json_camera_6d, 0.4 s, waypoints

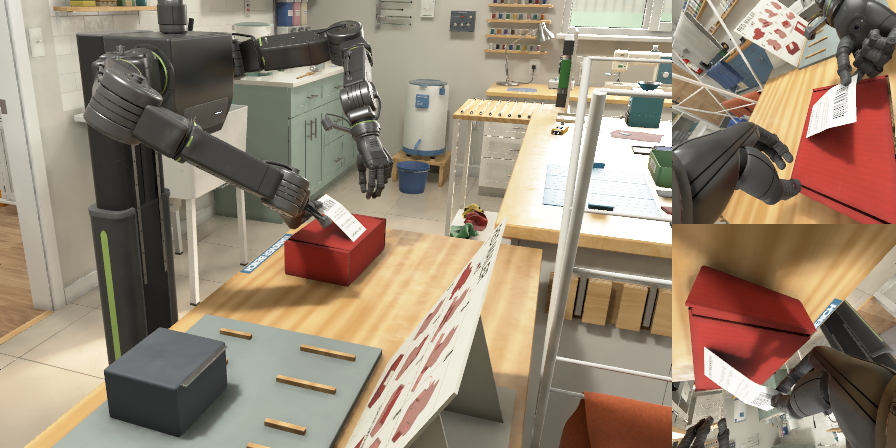R -40 -34 1260, 54 -26 80, -57 59 57, 0, tips 13 33 104, 15 42 105, 5 37 56, -8 35 50, -18 34 46. L 69 -72 1354, -6 90 43, -44 -41 80, 20, tips 13 -23 105, 20 -55 105, 5 -56 106, -8 -34 55, -18 -33 50. Base. Camera 535, 2 -94 -34
{"right": {"position": [-0.040, -0.034, 1.260], "rotation": [0.623, 0.765, -0.166, -0.569, 0.588, 0.574], "gripper": 0.000, "thumb": [0.013, 0.033, 0.104], "index": [0.015, 0.042, 0.105], "middle": [0.005, 0.037, 0.056], "ring": [-0.008, 0.035, 0.050], "little": [-0.018, 0.034, 0.046]}, "left": {"position": [0.069, -0.072, 1.354], "rotation": [-0.894, 0.140, -0.426, -0.444, -0.411, 0.796], "gripper": 0.020, "thumb": [0.013, -0.023, 0.105], "index": [0.020, -0.055, 0.105], "middle": [0.005, -0.056, 0.106], "ring": [-0.008, -0.034, 0.055], "little": [-0.018, -0.033, 0.050]}, "base": [0.000, 0.000, 0.000]}

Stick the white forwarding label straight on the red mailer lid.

{"right": {"position": [-0.041, -0.018, 1.267], "rotation": [0.622, 0.765, -0.169, -0.569, 0.589, 0.574], "gripper": 0.000, "thumb": [0.014, 0.038, 0.103], "index": [0.015, 0.038, 0.104], "middle": [0.005, 0.037, 0.056], "ring": [-0.008, 0.035, 0.050], "little": [-0.018, 0.034, 0.046]}, "left": {"position": [0.069, -0.073, 1.354], "rotation": [-0.894, 0.140, -0.426, -0.443, -0.411, 0.796], "gripper": 0.020, "thumb": [0.013, -0.023, 0.105], "index": [0.020, -0.055, 0.106], "middle": [0.005, -0.056, 0.106], "ring": [-0.008, -0.034, 0.056], "little": [-0.017, -0.033, 0.050]}, "base": [0.000, 0.000, 0.000]}
